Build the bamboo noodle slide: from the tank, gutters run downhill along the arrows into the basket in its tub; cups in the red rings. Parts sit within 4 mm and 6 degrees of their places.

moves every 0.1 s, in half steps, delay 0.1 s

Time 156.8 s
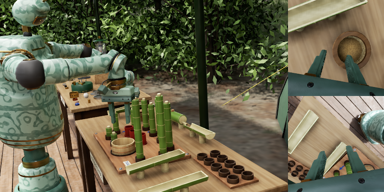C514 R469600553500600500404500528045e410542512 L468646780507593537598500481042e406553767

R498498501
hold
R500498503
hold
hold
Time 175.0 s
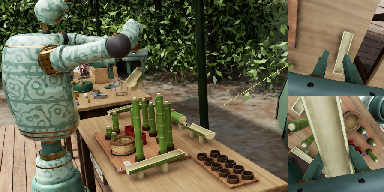C514 R483580650500600499401500514053e476533582 L438600784500600500463500593032e368534799

R483566605503466500500
R485576601503468500500
R483584595503468500500
R479588590502468499500
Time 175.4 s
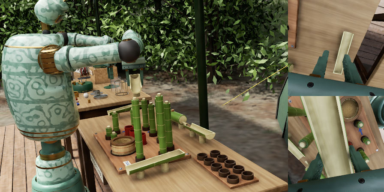C514 R480594672500600500401500489053e481545603 L438600784500600500463500593032e368534799

R470588582502470499500
R461586572501476502500
R453576552501484502500
R449562529503490500500e487554531
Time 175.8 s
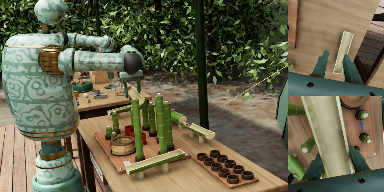C514 R474613688500600499405499470053e479558618 L438600784500600500463500593032e368534799

R452546511
R460528499
R476512496
hold
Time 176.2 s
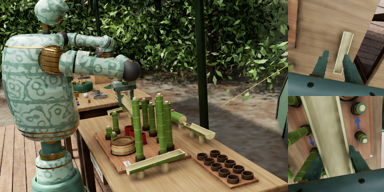C514 R464622691500600501406500467053e478564620 L438600784500600500463500593032e368535799

hold
hold
R481504493
R459510485
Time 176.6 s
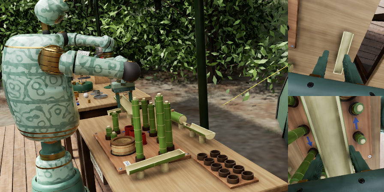C514 R463622690500600501406500467053e478564619 L438600784500600500463500593032e368535799

R447514479
R441518476497500500500
R442520478
R445524481
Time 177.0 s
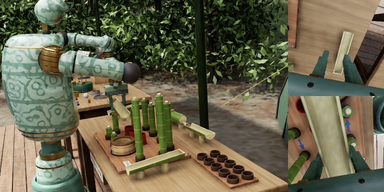C514 R450626685500600500406500467053e477566619 L438600784500600500463500593032e368535799

R456528485500500503500e492528499
R466532487e490532500
R481534493498500501500e490530500
R493534498
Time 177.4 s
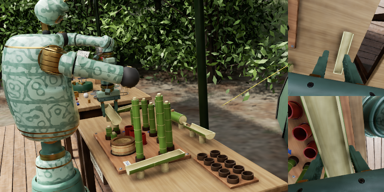C514 R443632683499600499406499467053e476572619 L438600784500600500463500593032e368535799

R497530500
R499526498
R500522500
R500516500
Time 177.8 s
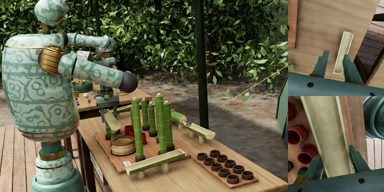C514 R443639683499600499406499467053e474577619 L438600784500600500463500593032e368535799

R500508500
hold
hold
R502506499502500499517
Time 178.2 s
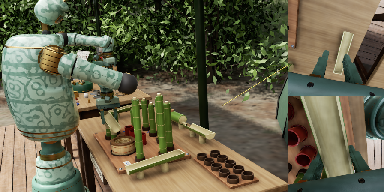C514 R443640683498600499406498467053e474577619 L438600784500600500463500593032e368535799

hold
hold
hold
R500496497
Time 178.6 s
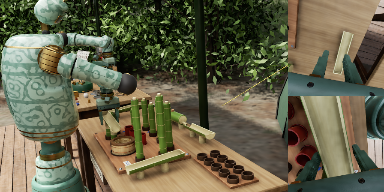C514 R443641683499600499406499467070e473577618 L438600785500600500463500593032e368535799

R500476497
R500448497
R502422493
R508404485497498500512
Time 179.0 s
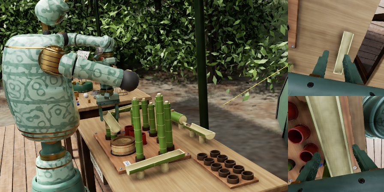C514 R443628682499600500406499467070e477570618 L438600784500600500463500593032e368535799

R526396468497496500500e524422470
R541398453500490500500
R553410438500480500500
R559420430500468500500
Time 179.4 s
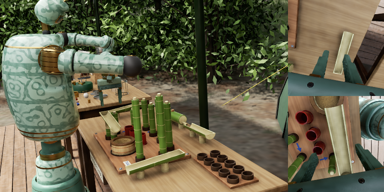C514 R453607671499600500410499457082e481554608 L438600784500600500463500593032e368535799

R567428424500462500500
R570438418497458500500
R570446416497458500500e479484403
R571450413499458498500e472492406
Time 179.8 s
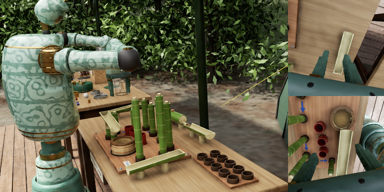C514 R468594654499600500427499431082e478547586 L438600784500600500463500593032e368535799

R570456406499456498500e465494407
R569462401499456498500
R562472396500458500500
R560480390500458500500
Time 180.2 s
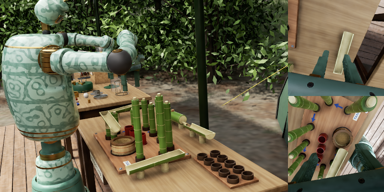C514 R480587636500600500449500414082e469547566 L438600784500600500463500593032e368534799

R553490386499456498500
R548502385499456498500
R541514383499458498500
R532526382499458498500
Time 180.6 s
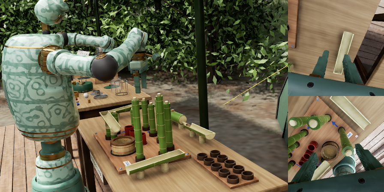C514 R491587611500600500479500402082e456549550 L438600784500600500463500593032e368535799

R523544387499458498500
R512562396499458498500
R495582419499458498500
R480598441499458498500
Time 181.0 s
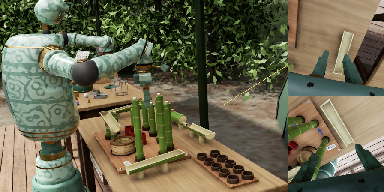C514 R493600589500600500511500401082e442549539 L438600784500600500463500593032e368534799

R469608463500462500500
R463612481502468499500
R464608491500478497500
R469600494499488498500
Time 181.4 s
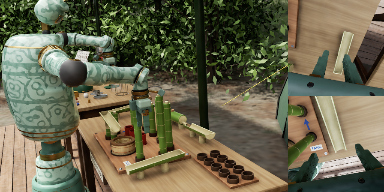C514 R486624584500600500535500406082e436548536 L438600784500600500463500593032e368534799

R481580495500496500500
R490558498
R496532501
hold
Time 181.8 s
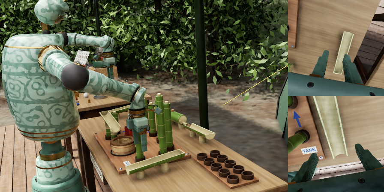C514 R483638583500600500536500407082e437552537 L438600784500600500463500593032e368534799

R500500500
hold
R503502500
R516516507
R530532511
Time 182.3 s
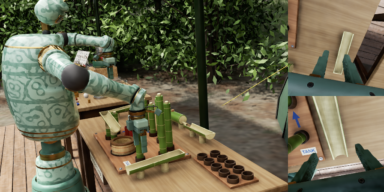C514 R485639584500600500536500407082e438553538 L438600784500600500463500593032e368534799

R533552512
R523566509
R511568504
R503556500e516524516
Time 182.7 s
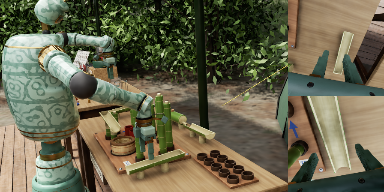C514 R490651586500600500536500407082e444563543 L438600784500600500463500593032e368534799

R498542501
R500530500502498499460
R499516498500498500460
R500504500500500500460
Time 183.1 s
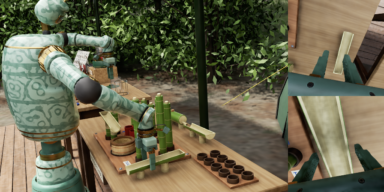C514 R490659585500600500537500407053e445566545 L438600784500600500463500593032e368535799

R500500500500500500490
R498498501500500500490
R500482500500500500490
R500462500
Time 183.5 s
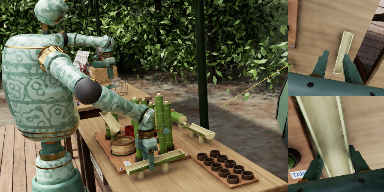C514 R490659586500600500537500407053e445565544 L438600784500600500463500593032e368535799

R500438500
R499420498
R500400500
R501386502
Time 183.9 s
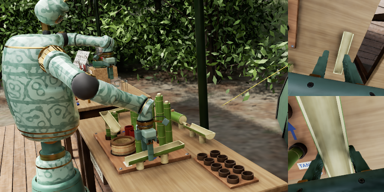C514 R490644585500600500537500407053e442557541 L438600784500600500463500593032e368535799

R503376503500498500500
R505370506
R506370508500498500500
R509372511
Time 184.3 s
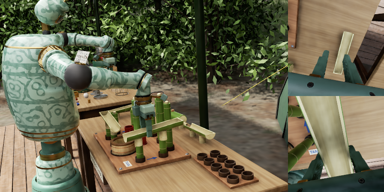C514 R491617587501600500538500407053e439549538 L438600784500600500463500593032e368535799

R516372516500496503500
R522376526
R528386547500496500500
R529402569
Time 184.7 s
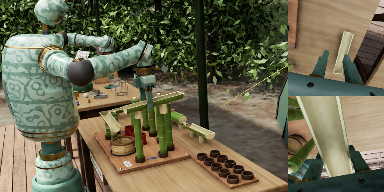C514 R496588593500600500540500408053e447549543 L438600784500600500463500593032e368535799

R518422594500498500500
R504442614500498500500e577468571
R490462623500496500500e569460573
R480478623
